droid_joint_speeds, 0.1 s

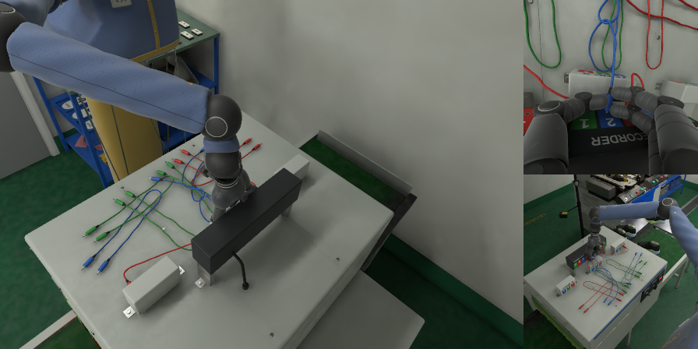R joints 103 33 -114 74 -70 29 37, 911 -241 102, -7 25 -97, -9 96 26, 3, tips 0 -15 160, 15 10 161, -15 10 160. Torso joints 933. Base. Camera 1303 -660 887, -41 54 -74, 73 68 9

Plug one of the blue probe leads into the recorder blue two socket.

[-0.02, -0.03, 0.00, -0.08, 0.02, 0.01, -0.03, 1.00, 0.000, 0.012, -0.009, 0.000, 0.000, 0.000, 0.000, 0.000, 0.000, 0.000, 0.000, 0.000, 0.00]
